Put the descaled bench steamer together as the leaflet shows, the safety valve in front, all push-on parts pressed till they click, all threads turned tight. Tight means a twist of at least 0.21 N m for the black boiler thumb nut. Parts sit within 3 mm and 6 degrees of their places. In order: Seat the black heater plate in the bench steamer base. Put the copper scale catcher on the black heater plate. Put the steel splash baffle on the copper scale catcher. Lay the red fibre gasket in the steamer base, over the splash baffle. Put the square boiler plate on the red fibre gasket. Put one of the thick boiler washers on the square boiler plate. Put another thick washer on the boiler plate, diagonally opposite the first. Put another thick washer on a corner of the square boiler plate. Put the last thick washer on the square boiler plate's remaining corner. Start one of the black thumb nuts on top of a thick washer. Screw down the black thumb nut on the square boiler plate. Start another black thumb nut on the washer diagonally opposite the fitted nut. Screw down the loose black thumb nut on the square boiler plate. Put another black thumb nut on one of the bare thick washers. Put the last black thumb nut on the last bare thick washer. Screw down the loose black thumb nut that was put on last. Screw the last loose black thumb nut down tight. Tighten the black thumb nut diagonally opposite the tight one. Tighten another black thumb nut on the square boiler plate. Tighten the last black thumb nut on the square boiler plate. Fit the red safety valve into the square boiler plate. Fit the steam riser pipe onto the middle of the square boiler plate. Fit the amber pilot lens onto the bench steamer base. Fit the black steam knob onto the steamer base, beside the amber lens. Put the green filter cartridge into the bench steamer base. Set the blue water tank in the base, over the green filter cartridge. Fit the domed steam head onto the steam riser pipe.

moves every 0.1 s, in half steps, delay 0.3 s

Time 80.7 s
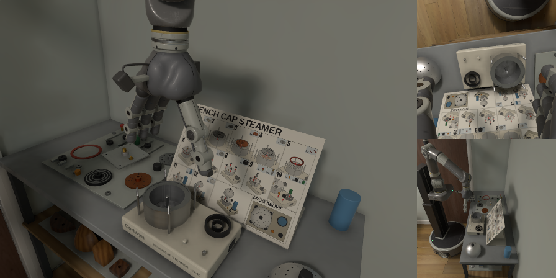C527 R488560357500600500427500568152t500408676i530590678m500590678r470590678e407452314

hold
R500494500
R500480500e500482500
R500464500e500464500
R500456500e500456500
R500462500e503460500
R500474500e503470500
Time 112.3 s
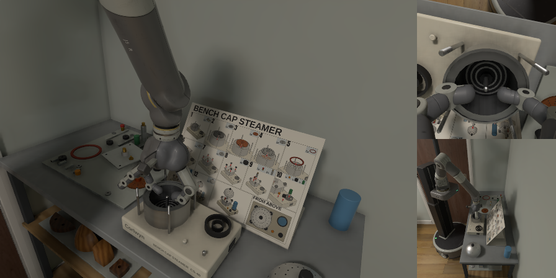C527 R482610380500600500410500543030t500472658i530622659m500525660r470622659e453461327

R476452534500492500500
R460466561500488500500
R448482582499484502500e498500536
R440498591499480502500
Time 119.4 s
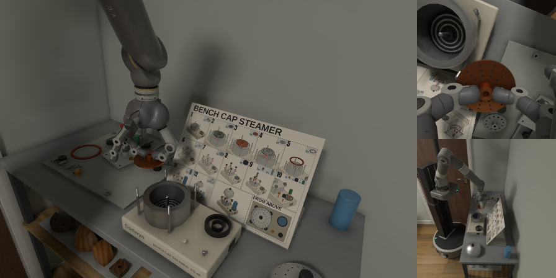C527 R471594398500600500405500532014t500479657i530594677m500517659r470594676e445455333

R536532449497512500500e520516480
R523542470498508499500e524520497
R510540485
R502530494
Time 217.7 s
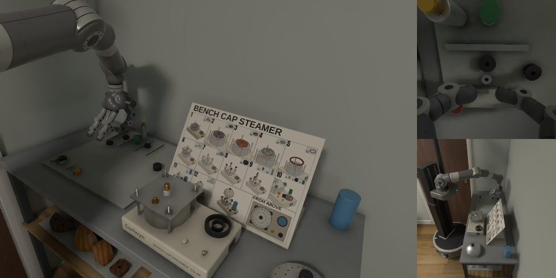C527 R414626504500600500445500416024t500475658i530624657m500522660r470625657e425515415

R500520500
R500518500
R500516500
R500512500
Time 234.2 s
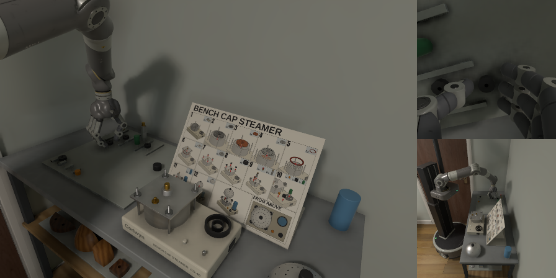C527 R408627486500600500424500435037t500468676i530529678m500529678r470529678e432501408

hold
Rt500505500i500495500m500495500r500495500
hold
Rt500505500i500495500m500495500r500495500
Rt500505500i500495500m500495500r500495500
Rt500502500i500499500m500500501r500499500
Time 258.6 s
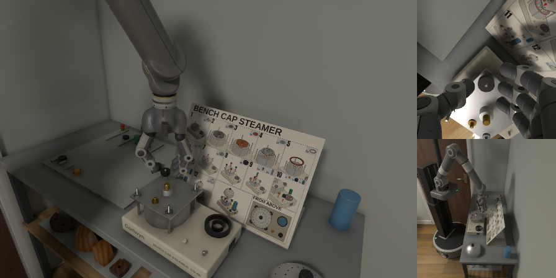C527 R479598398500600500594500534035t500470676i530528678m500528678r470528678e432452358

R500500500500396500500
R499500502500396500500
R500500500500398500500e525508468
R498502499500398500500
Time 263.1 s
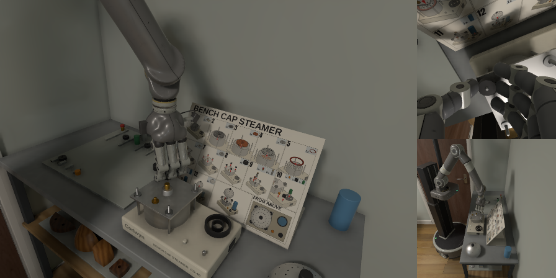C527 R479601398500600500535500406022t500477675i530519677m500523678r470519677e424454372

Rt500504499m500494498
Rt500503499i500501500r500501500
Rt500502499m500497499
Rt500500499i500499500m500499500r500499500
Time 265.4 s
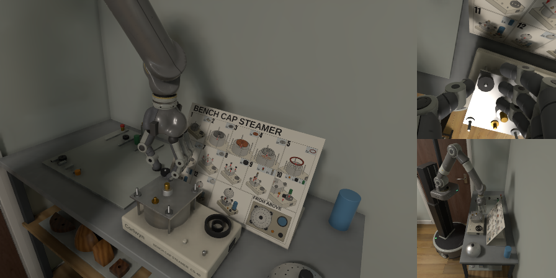C527 R479598398500600500599500489035t500470675i530528678m500529678r470528678e430452361

R499500502500392500500
R500500500500394500500
R498500499500394500500
R500502500502394501500
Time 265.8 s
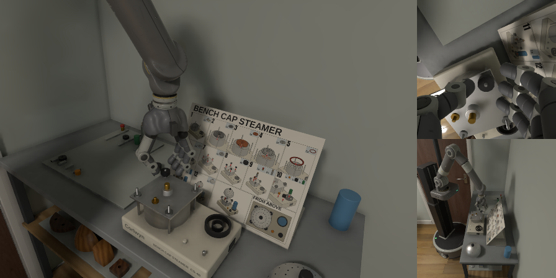C527 R479598398500600500576500565035t500470675i530528678m500529678r470528678e435452355

R500504500502394501500
R500508500500394500500
R497514500500392500500
R497514500500418500500
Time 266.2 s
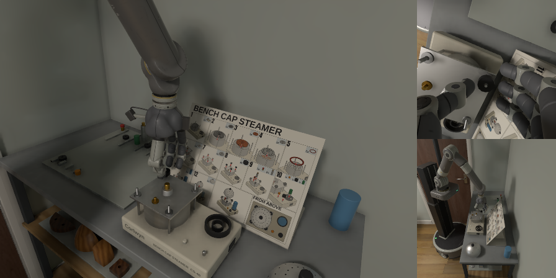C527 R479599398499600500504500600035t500470675i530528678m500529678r470528678e440453349

R501506498500462500500
hold
hold
hold
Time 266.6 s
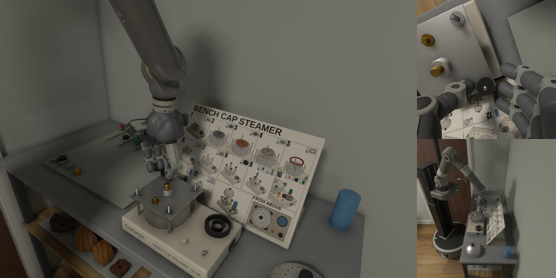C527 R479601398499600500441500580035t500470675i530528678m500529678r470528678e444456346

Rt500504501i500495500m500494500r500495500
hold
Rt500504500i500495500m500494500r500495500
Rt500502500i500499500m500499500r500499500
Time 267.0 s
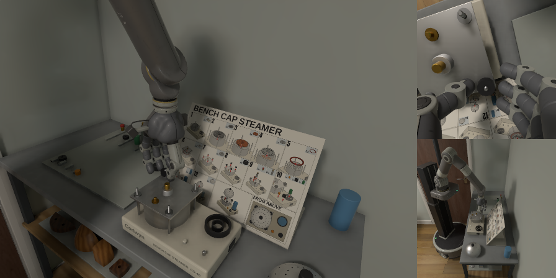C527 R479601398499600500440500580033t500471676i530527678m500527678r470527678e444456346

Rt500508498i500497499m500496499r500496499
Rt500516494i500493498m500491497r500492497
Rt500522491i500489496m500488495r500489496
Rt500518493i500493498m500488496r500493498
R497498503501522498500t500516494i500496499m500487496
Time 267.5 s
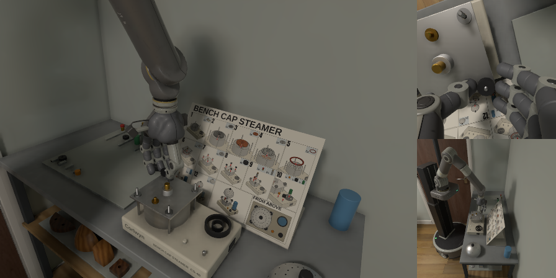C527 R479601398499600500440500580024t500475676i530522677m500523678r470521678e444456346

R499498502501564498500t500513496i500500501r500500501
R499498502500592500500t500510496i500501501m500490497r500501501
R499498502500600500500t500508497i500503501m500490498r500502501
R499500502500602500500t500506498i500503501m500492498r500503501
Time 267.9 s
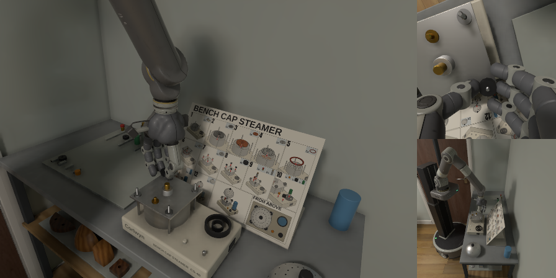C527 R479601397500600500451500587022t500478675i530514675m500524678r470513675e443455347

R499500502500602500500t500504499i500504501r500504501e482496524
R499500502499602502500m500493498
R499500502499602502500t500504499m500492498
R499500502500602500500
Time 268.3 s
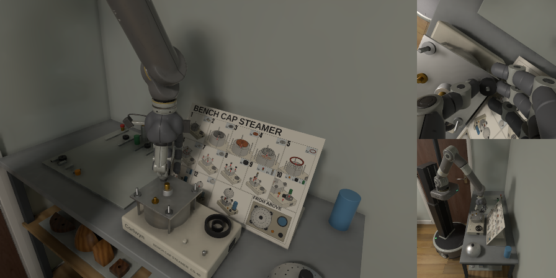C527 R479601397500600501525499597023t500478675i530516676m500524679r470515676e438454353

R499500502500600500500
R499500502500600500500
R499500502500602500500t500505498
R499500502499600502500
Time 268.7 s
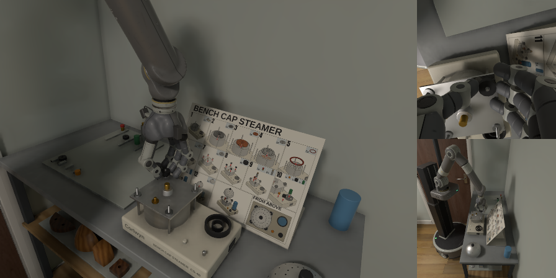C527 R479601398500600501581500559023t500477676i530518677m500524678r470517677e435453357

R499500502499600502500
R502500501500600500500
R500500500500600500500m500491497
R500500500500602500500t500506498
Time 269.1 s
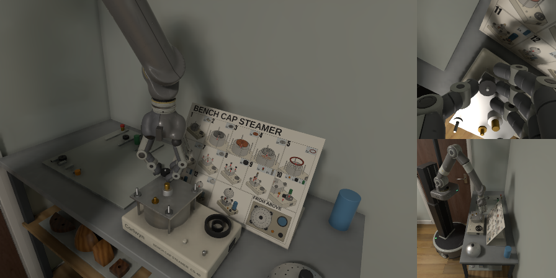C527 R479601398499600500597501477023t500477676i530518677m500524679r470517677e429453365

R502500501500602500500i500499500r500499500
R500500500500578500500
R499500502500536500500
hold
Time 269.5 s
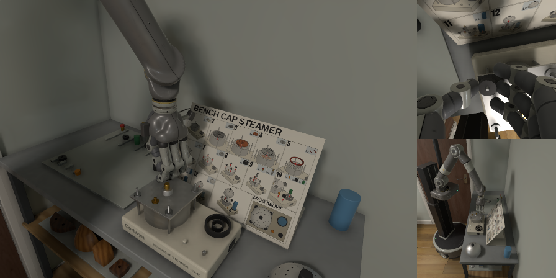C527 R479601398500600501561501421023t500477676i530518677m500524678r470517677e426453370

Rm500491498
Rt500505498
R500500500t500503499m500496499
Rt500499500m500499500
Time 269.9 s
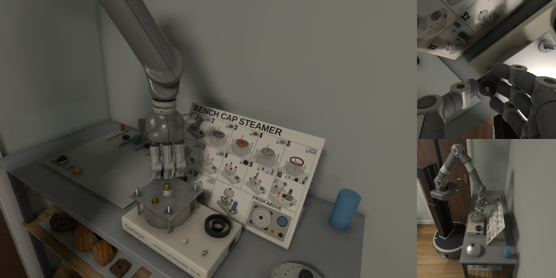C527 R479601398500600501529501404024t500477675i530518677m500524679r470517677e423454373

Rt500498500i500502500m500501500r500502500
Rt500497500i500503500m500503500r500503500
Rt500496500i500505500m500504500r500505500
Rt500494500i500508500m500506499r500509500
Ri500508501m500503499r500509501
Rt500496500r500507501
Ri500504501m500499500r500504501
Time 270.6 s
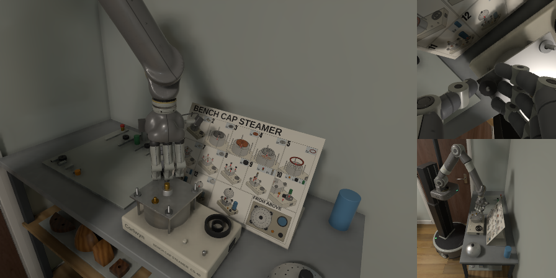C527 R479601398500600501530501405033t500472676i530523677m500529679r470522677e423454373

hold
R500490500
R500476500
R492464503500496500500
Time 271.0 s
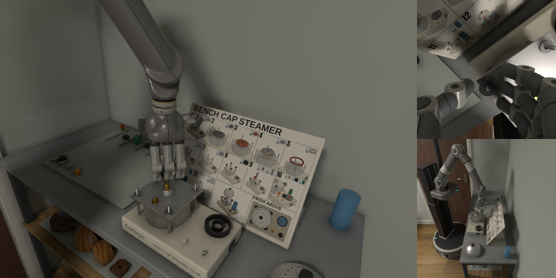C527 R479601398500600501530501404038t500469676i530529678m500530678r470529678e423454373

R481458510500488500500
R463466518497476500500
R444478528497464500500
R429490539500454500500
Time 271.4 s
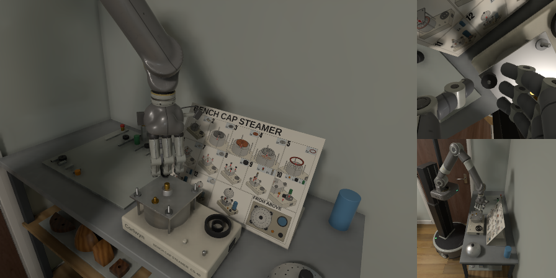C527 R477594399500600501534501406037t500469676i530529678m500529678r470529678e419450370

R415500546500444500500
R407506549500438500500
R400510551500436500500
R399514553500436500500
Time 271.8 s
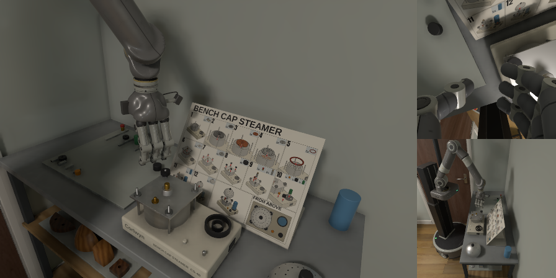C527 R462592407500600500563500423037t500469676i530529678m500529678r470529678e411447368

R400518551500434503500
R400520551500434503500
R399522553500434500500
R399522553500436500500
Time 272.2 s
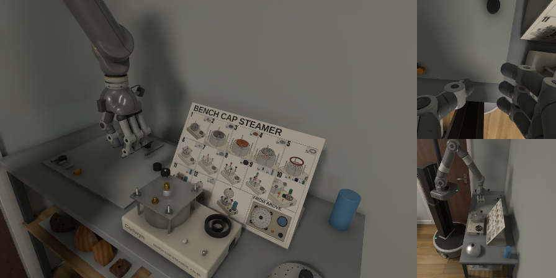C527 R440595419500600500593500463037t500469676i530529678m500529678r470529678e406446370

R399524553502436501500
R402528552502436501500
R403530551502436501500e489524541
R400530551502436501500
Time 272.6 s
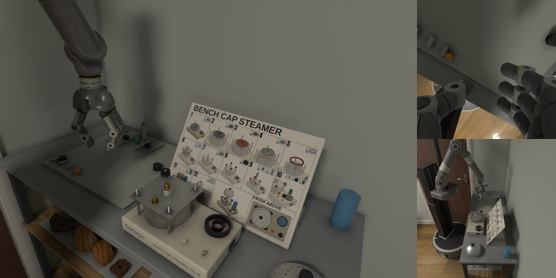C527 R418600431500600500599500512037t500469676i530529678m500529678r470529678e401449377

R403532551502438501500
R410532546500442500500
R421532540500448500500
R433530535502456501500
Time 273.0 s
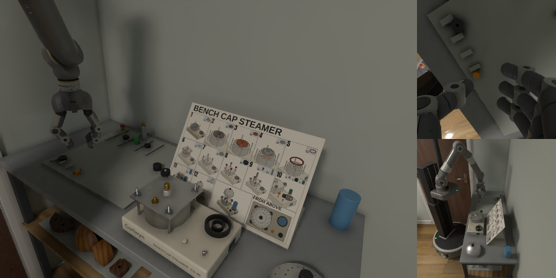C527 R396607442500600500582500558037t500469676i530529678m500529678r470529678e397455387

R445530529502464501500
R458528521502474501500
R473526513502482501500
R485518508502490501500
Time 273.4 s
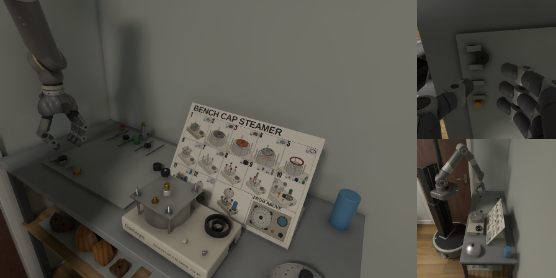C527 R381614450500600500557500582037t500469676i530529678m500529678r470529678e392463396

hold
hold
R501500498
hold
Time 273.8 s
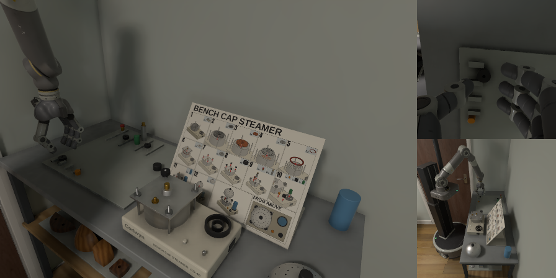C527 R377618453500600500549500587037t500469676i530529678m500529678r470529678e391466400

hold
R500510497
R500520494500498500500
R500524494
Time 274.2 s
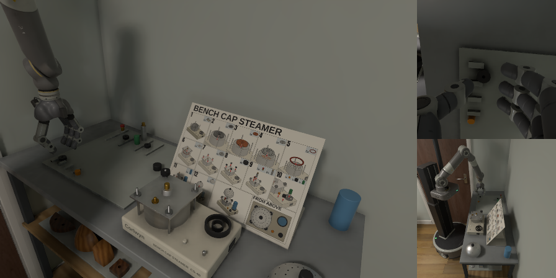C527 R377618453500600500549500587037t500469676i530529678m500529678r470529678e391466400

R500522497
R500520497
R501518498
R502518501
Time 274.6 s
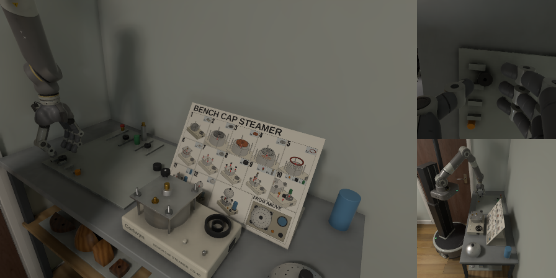C527 R377622452500600500549500587037t500469676i530529678m500529678r470529678e391469402

R500516500
R500514500
R500510500
hold
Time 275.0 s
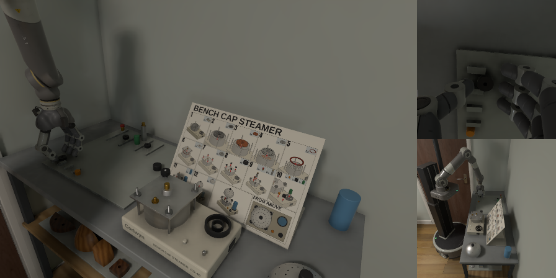C527 R377627451500600500549500587037t500469676i530529678m500529678r470529678e390471404

hold
hold
Rt500505500i500496500m500495500r500496500
hold
Ri500496500m500495500r500496500
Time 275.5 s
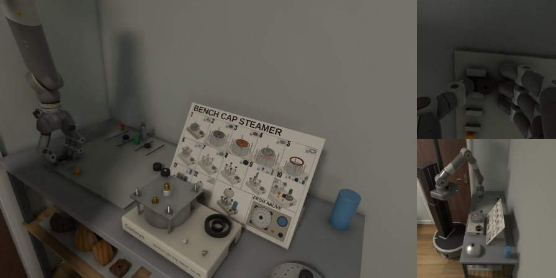C527 R377628452500600500549500587037t500469676i530529678m500529678r470529678e390472405

Rt500505500i500496500m500495500r500496500
Ri500496500m500496500r500496500
Ri500496500r500496500
Rt500508497i500497499m500496498r500497499
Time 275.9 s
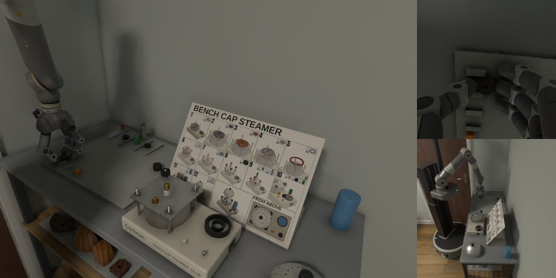C527 R377628452500600500549500587026t500474676i530525678m500523678r470524678e390472405

Rt500517493i500493497m500491496r500493497
R500498500t500519492i500492497m500489496r500492497
R500492500t500514494i500495498r500495498
R501484498t500510497i500497500m500483496r500497500
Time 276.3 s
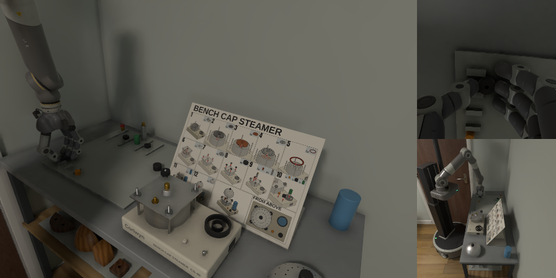C527 R377628452500600500549500587022t500479674i530520677m500524678r470519677e390472405

R501480498t500507498i500499501m500482495
R500480500t500506499i500500501r500500501
R500478500t500505499i500501501m500487497r500501501
R501480498t500503500i500503501m500489497r500503501
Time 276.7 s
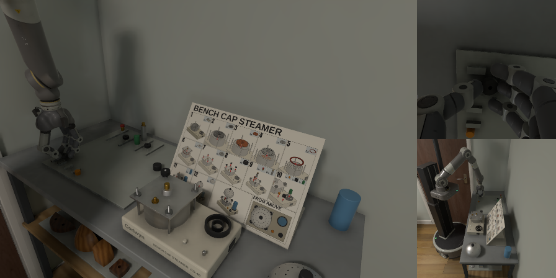C527 R377625451500600500549500587021t500482674i530514675m500526679r470514675e390470403

Rt500502500i500504501m500490497r500504501
Rt500501500i500504501m500492497r500504501
Rt500501500i500503501m500493498r500503501
Rt500500499i500503501r500503501
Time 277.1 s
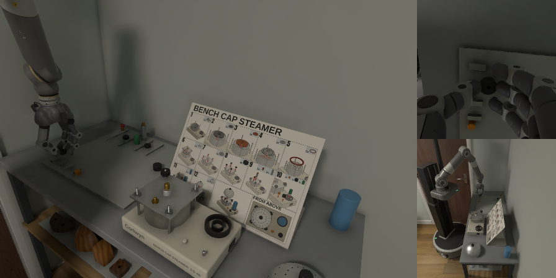C527 R377621451500600500549500587022t500479675i530516676m500524679r470516676e391468401

R500490500m500495499
R500472500t500501500
R500454500t500503499m500494498
R498438499t500506499i500499500m500493498r500499500
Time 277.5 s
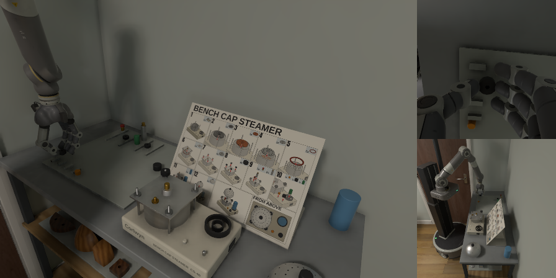C527 R377621452500600500549500587023t500477676i530520678m500523679r470519677e391467401

R501422498t500506498
R505408497498498499500
R517404486498490499500t500504499
R533410471498478499500t500503499m500494498
